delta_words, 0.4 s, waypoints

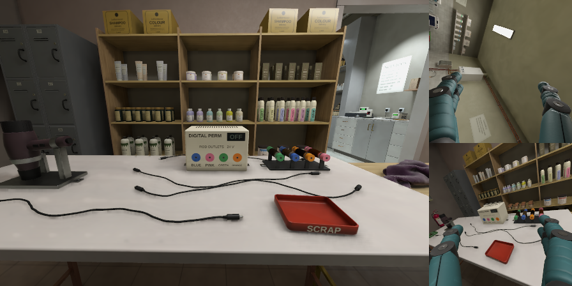R 351 -16 175, -44 7 89, 88 24 41, 126, tips 0 -75 146, 12 74 147, -12 74 147. L -127 -357 89, 81 -57 -15, -50 -80 35, 126, tips 0 75 145, 12 -74 147, -12 -74 147. Base. Head 9 12. Camera 232, 0 22 98, 100 0 0

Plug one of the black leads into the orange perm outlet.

R right 0 tipaway 0 L right 50 down 51 away 138 tipnear 51 cw 11 tipright 4i500500500m500500500
